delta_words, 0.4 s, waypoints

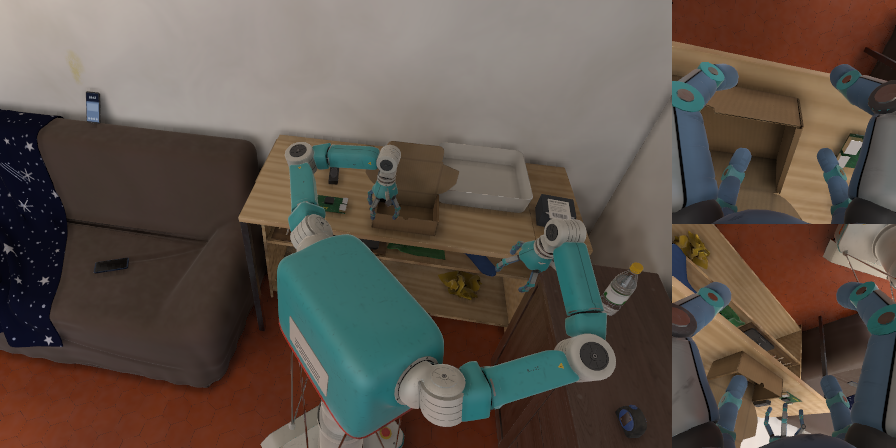R 531 934 803, -16 95 26, -99 -15 -5, 100, tips 0 -57 123, 57 0 123, 0 56 123, -56 0 123. L 185 1016 1142, 0 100 1, -69 1 -73, 90, tips 0 52 123, 51 0 123, 0 -51 123, -51 0 123. Base. Camera 1155, 2 69 72, 100 -2 0

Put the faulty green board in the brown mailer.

R down 1 away 2 open 1t500500500i500500500m500500500r500500500 L right 1 down 1 away 1 tipaway 0 open 1t500500500i500500499m500499499r500500499 B585498649
